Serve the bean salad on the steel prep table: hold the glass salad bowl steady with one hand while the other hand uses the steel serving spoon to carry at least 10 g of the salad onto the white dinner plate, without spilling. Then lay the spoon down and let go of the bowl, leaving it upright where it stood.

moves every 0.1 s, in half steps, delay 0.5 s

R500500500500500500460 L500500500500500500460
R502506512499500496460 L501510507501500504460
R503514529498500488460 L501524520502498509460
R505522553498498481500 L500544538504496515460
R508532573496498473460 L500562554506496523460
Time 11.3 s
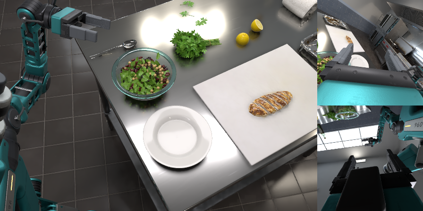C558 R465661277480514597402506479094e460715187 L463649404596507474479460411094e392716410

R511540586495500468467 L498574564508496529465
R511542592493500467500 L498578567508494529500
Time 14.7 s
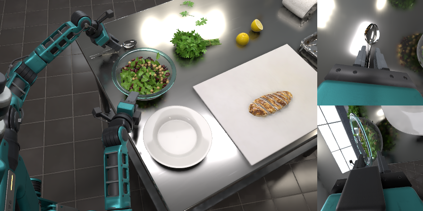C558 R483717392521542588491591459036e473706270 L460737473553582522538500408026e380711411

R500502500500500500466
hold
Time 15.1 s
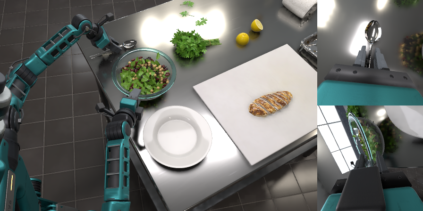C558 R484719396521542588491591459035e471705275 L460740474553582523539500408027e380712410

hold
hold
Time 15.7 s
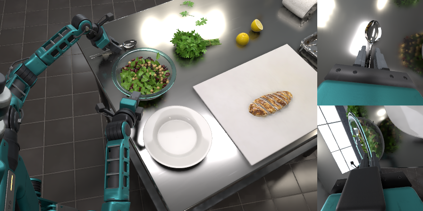C558 R484719396521542588491591459011e471705275 L460740474553582523539500408026e380713410

hold
hold
hold
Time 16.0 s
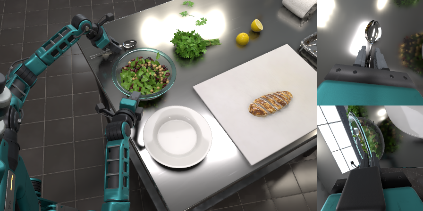C558 R484719396521542589491591459011e471705275 L460740474553582523539500408026e380713410

hold
hold
L500496500
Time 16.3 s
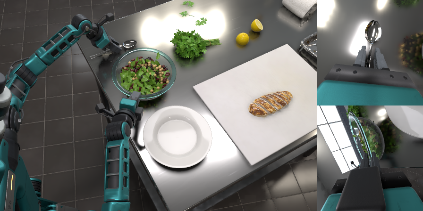C558 R484719396521542589491591459011e471705275 L460740474553582523539500408026e380713410

L500482500500502500500
L500462500498502501500e506488508
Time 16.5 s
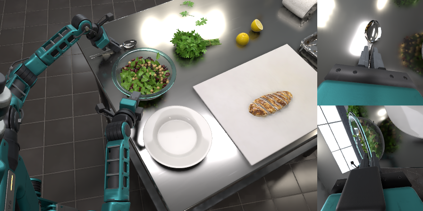C558 R484719396521542589491591459011e471705275 L460740473553582523539500408010e380713410

L501442494498504504500
L502426490498510507500
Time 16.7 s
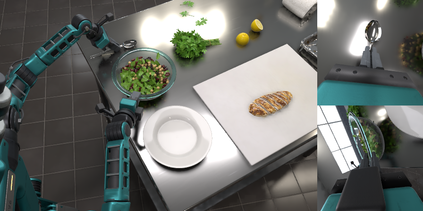C558 R484719396521542589491591459011e471705275 L460740473553582523539500408007e380713410

L502414483496514511500
L501408476496518514500
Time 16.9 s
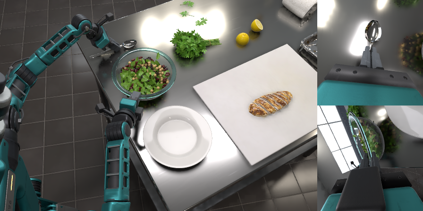C558 R484719396521542589491591459011e471705275 L460740473553582523539500408007e380713410

L504416463494522518500
L505432452495524519500
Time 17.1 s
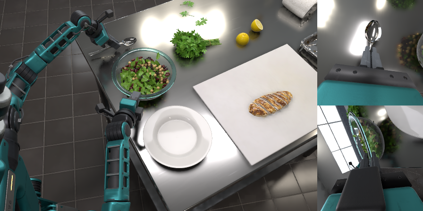C558 R484719396521542589491591459011e471705275 L460735473552582521538500407007e381711411

L505452447497524518500
L506470444497524518500
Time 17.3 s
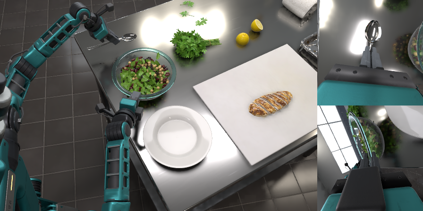C558 R484719396521542589491591459011e471705275 L460728472551584519535500406007e382707413

L507476440496524521500
L510474433498526523500
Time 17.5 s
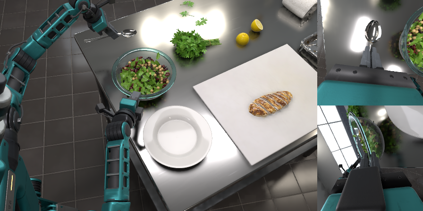C558 R484719396521542589491591459011e471705275 L460718470548587515529501404007e383699416

L507474430499526521500
L507474432501526520500
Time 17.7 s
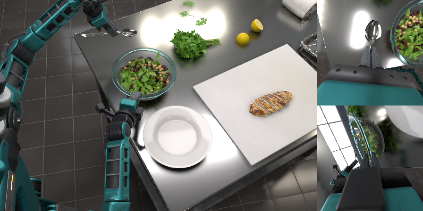C558 R484719396521542589491591459011e471705275 L461709463541591508517501402007e384691419

L506478444500522518500
L506484457499516514500
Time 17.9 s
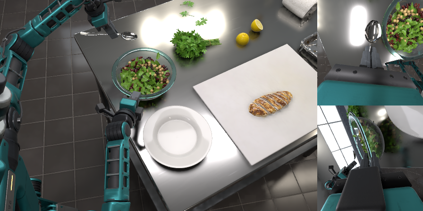C558 R484719396521542589491591459011e471705275 L461707458536593505510501401007e384686419

L504492476
L501496494500504500500
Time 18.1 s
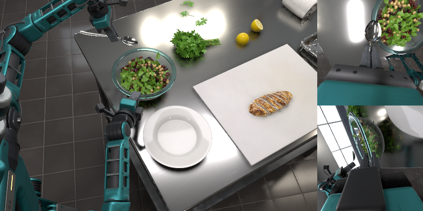C558 R484719396521542589491591459011e471705275 L462703449526597501498501400007e385678420

hold
L500500500500500500500
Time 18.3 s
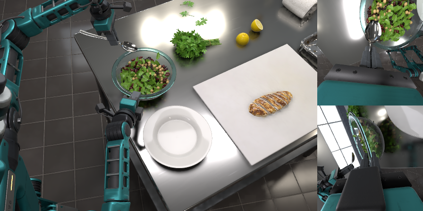C558 R484719396521542589491591459011e471705275 L463700441518598499488501401007e386671420

L500500500500498503500
L506502501503500513500
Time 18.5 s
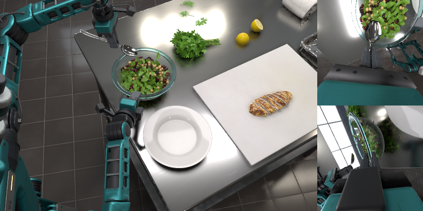C558 R484719396521541589491591459011e471705275 L463699437514599498483500401007e387664419

L510504500505500525500
L516504497505500532500
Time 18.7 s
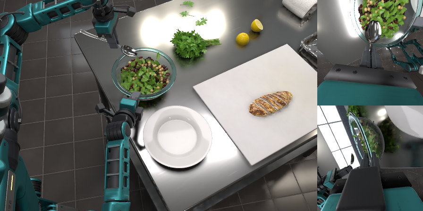C558 R484719396521541589491591459011e471705275 L463699437514599498482500402007e387664419

L519506498507500533500
L520510496507500533500
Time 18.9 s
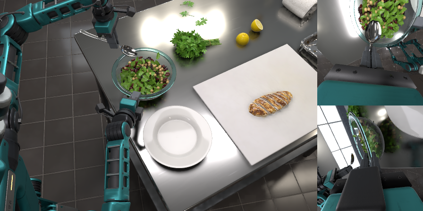C558 R484719396521541589491591459011e471705275 L463699437513599498483500402007e387664419

L522516495507500533500
L523522497506500529500
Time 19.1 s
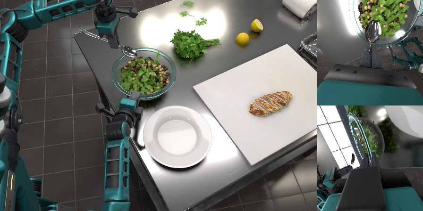C558 R484719396521542589491591459011e471705275 L464699437507600499482500402007e389660419

L522526495504500520500
L517530496502500509500
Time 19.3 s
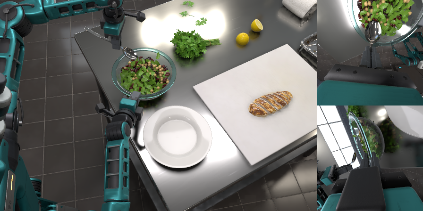C558 R484719396521541589491591459011e471705275 L465700437497600500483500402007e397651416

L514532499
L513534500500500497500
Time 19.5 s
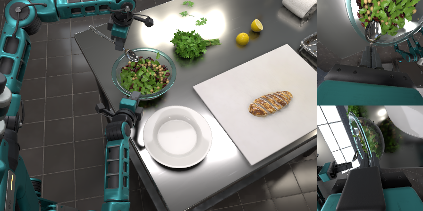C558 R484719396521541589491591459011e471705275 L468701436480598503483500402007e406646413

L512534498501500494500
L513534497498500491500
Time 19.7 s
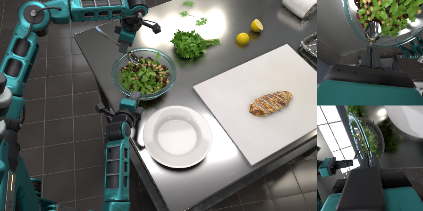C558 R484719396521541589491591459011e471705275 L471704436470595505483500402007e416644410

L514532499498500488500
L516532497497500484500
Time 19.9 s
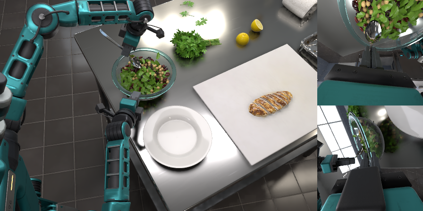C558 R484719396521541589491591459011e471705275 L472707435468594506483500402007e421645408

L517530496496500483500
L520526496496500480500
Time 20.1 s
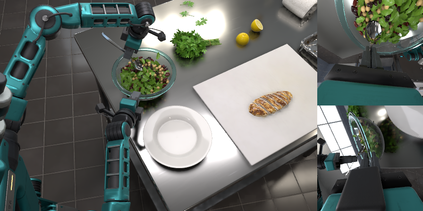C558 R484719396521542589491591459011e471705275 L474712435469595506483500402007e422646408

L523522497497500477500
L525516495495500475500
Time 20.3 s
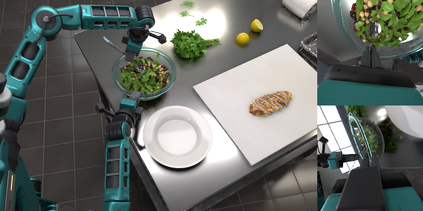C558 R484719396521542589491591459011e471705275 L476715435473596505483500402007e422648409

L525510495494500474500
L523504497496500473500e463520518
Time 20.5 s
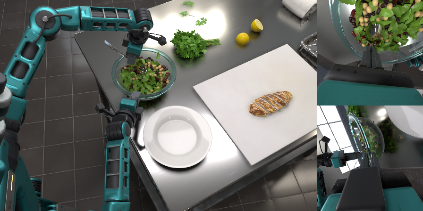C558 R484719396521542589491591459011e471705275 L477718435477597504483500402007e421649410

L520498496496500473500
L519494498496500473500
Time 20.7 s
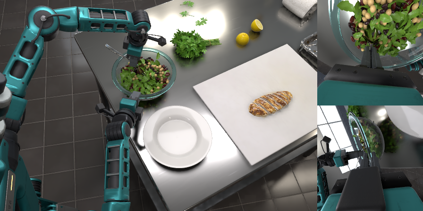C558 R484719396521542589491591459011e471705275 L480721434487599503483500402007e419650411

L519492498496500473500
L513490497495500475500
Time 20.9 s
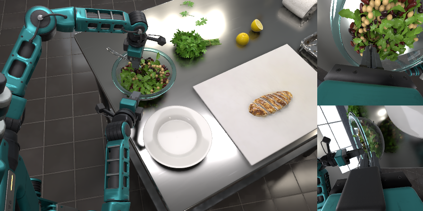C558 R484719396521542589491591459011e471705275 L482723434496600501483500402007e416651413

L509486498495500475500
L504482499495500475500
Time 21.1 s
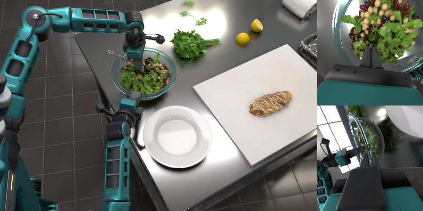C558 R484719396521541589491591459011e471705275 L485723433506600499483500402007e413653414

L498480501495500475500
L493476501496500473500
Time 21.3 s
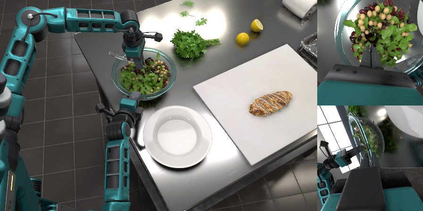C558 R484719396521541589491591459011e471705275 L487723433516599497483500402007e408655416

L486476501496500473500
L484476503494500474500
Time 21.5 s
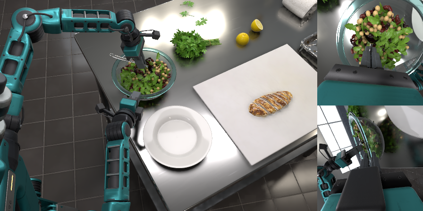C558 R484719396521541589491591459011e471705275 L488721433526597495482500402007e404657417

L484476503494500474500
L486476501495500475500
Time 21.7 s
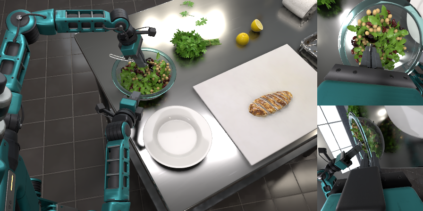C558 R484719396521541589491591459011e471705275 L488719433535594494483500402007e399660419

L486478501496500480500
L491488502498500488500
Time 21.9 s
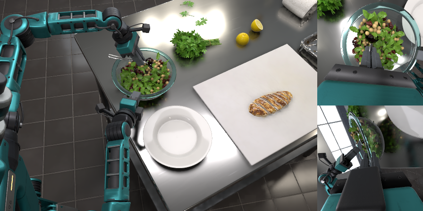C558 R484719396521541589491591459011e471705275 L487716433545589492483500402007e393666420

hold
hold
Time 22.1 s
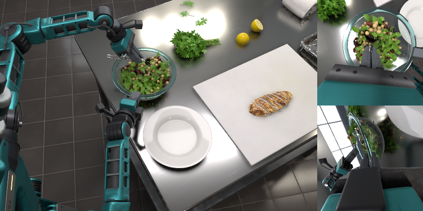C558 R484719396521541589491591459011e471705275 L486714433551585491483500402007e386675420

hold
hold
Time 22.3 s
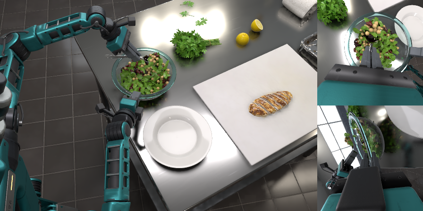C558 R484719396521541589491591459011e471705275 L484711434561578489483500401007e382684419

hold
hold
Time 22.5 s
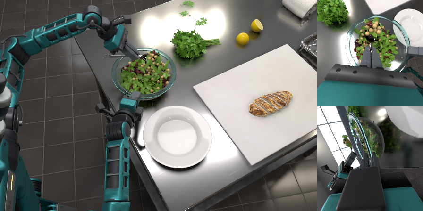C558 R484719396521541589491591459011e471705275 L483710434564576489483500401007e381689418

hold
Le504510499
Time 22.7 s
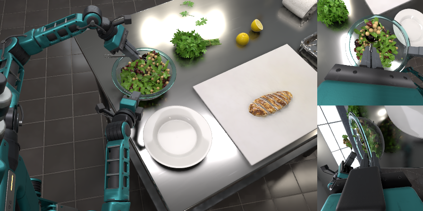C558 R484719396521541589491591459011e471705275 L483710434564576489483500401007e380689418

Le509520498
Le510524497
L500498500e510524497
L503498495500506500500e512516498
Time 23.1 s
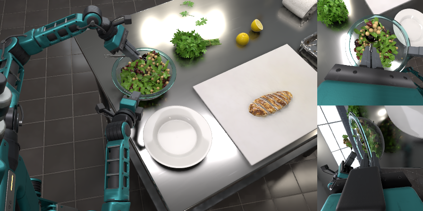C558 R484719396521541589491591460011e471705275 L483710434564576489483500401007e380689418

L504500486500518500500
L509498480500528500500
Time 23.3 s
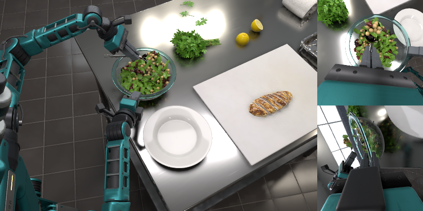C558 R484719396521541589491591460011e471705275 L483710434563577489483500401007e381690418

L511498476500534500500
L511498476501532502500
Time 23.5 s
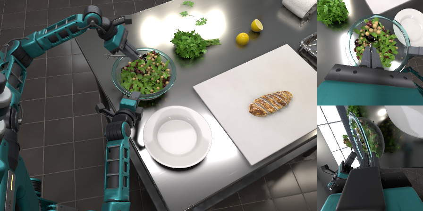C558 R484719396521541589491591459011e471705275 L483710434564576489483500401007e382692418

L507498484500524500500
L505498491500518500500e514496501
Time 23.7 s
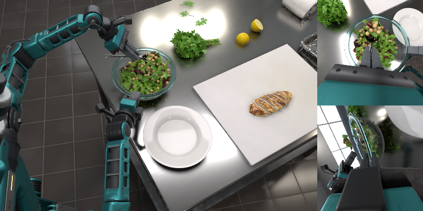C558 R484719396521541589491591460011e471705275 L483710433563577488481500402007e383694418

L507498489500516500500e527534498
L513498484500520500500e536540496
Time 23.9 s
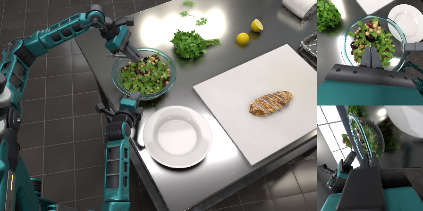C558 R484719396521541589491591460011e471705275 L484710431561577481471500404007e384692419

L516500479500526500500e550540495
L520500471500532500500
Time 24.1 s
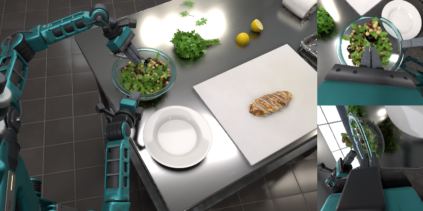C558 R484719396521541589491591460011e471705275 L486710428557577473457500410007e386685420

L522498467500536500500
L525498467500538500500
